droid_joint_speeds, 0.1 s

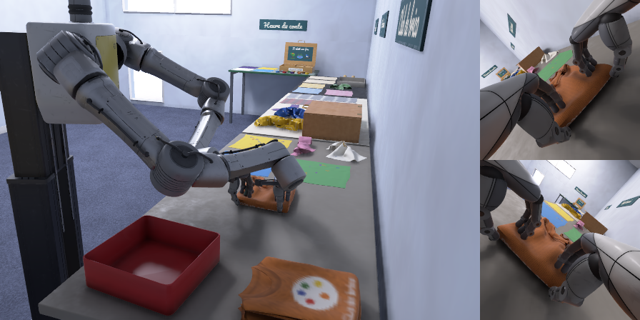R joints 43 32 -47 77 93 -52 -56, 666 -64 31, 4 27 -96, 14 95 27, 35, tips 14 25 134, 25 76 135, 6 76 135, -11 78 131. L joints 69 8 -107 94 42 -111 157, 547 -17 30, 18 19 -96, -67 -69 -26, 36, tips 14 -25 134, 25 -76 135, 7 -77 135, -11 -78 131. Torso joints 780. Base. Camera 458 -1225 586, 6 94 -33, 100 -5 3

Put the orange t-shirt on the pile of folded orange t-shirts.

[0.00, -0.04, 0.01, -0.08, 0.02, 0.00, -0.07, 0.66, 0.000, 0.000, 0.000, 0.000, 0.000, 0.000, 0.000, 0.000, 0.000, 0.000, 0.000, 0.000, -0.03, -0.02, -0.02, -0.07, -0.02, 0.04, -0.01, 0.65, 0.000, 0.000, 0.000, 0.000, 0.000, 0.000, 0.000, 0.000, 0.000, 0.000, 0.000, 0.000, 0.000, 0.000, 0.000, 0.00]
